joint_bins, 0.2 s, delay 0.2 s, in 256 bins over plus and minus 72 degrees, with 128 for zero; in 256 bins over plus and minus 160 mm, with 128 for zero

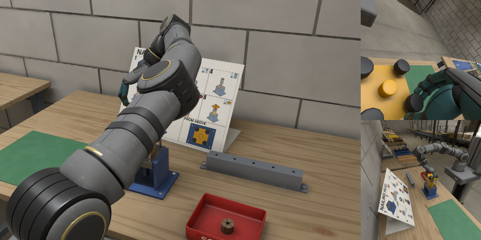R joints 18 67 72 48 -25 95 -94, 527 149 223, 1 0 -100, -55 84 0, 31, tips 13 17 104, 20 62 106, 6 61 106. Torso joints 570. Base. Camera -177 -264 605, 82 33 -47, 38 -92 0

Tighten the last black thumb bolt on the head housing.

128 128 128 128 128 128 128 98 128 128 128 128 128 128 128 128 128 128 128 128 128
